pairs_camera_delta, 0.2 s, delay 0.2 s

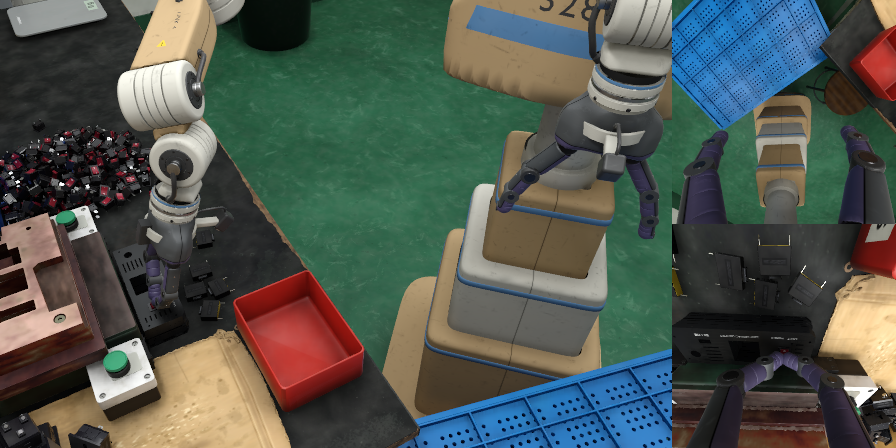R -249 100 851, -30 79 54, 49 61 -62, 0, tips 0 -8 146, 0 5 146. L 259 -10 661, 0 71 70, -96 -19 19, 126, tips 0 75 146, 0 -74 147. Camera 726, 0 -71 -70

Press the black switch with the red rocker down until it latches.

R: position x=+1 y=+6 z=+7 rotation rx=+0.1 ry=+0.0 rz=+0.0 thumb thumb_x=+0 thumb_y=+2 thumb_z=-1 index index_x=+0 index_y=-3 index_z=-1 | L: position x=+1 y=+0 z=+0 rotation rx=+0.0 ry=-0.1 rz=+0.1
